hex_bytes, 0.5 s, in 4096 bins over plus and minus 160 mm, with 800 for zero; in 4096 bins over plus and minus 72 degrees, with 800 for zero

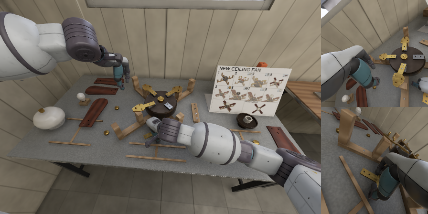R -41 615 336, -2 100 4, -46 -5 89, 23, tips 24 28 133, 25 88 135, 9 54 93. L -175 340 460, 0 100 0, -20 0 -98, 20, tips 22 -30 153, 23 -86 155, 8 -54 93. Base. Camera 615, 0 75 67, 100 0 0

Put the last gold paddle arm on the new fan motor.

80780E81681F7FD800E0080083D7FF80F7A47F9800800800800800800800800800D51800800800800800800800800800800800800
